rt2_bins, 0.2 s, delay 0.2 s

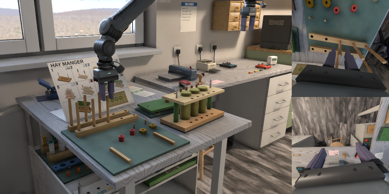R 254 -299 1152, 0 0 -100, 0 100 0, 94. L 406 642 903, 0 0 -100, 11 99 0, 30. Base. Camera -493 1309 1253, 67 -68 -30, -71 -71 0

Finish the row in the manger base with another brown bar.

0 128 128 128 128 128 128 0 128 128 128 128 128 128 250 128 128 128
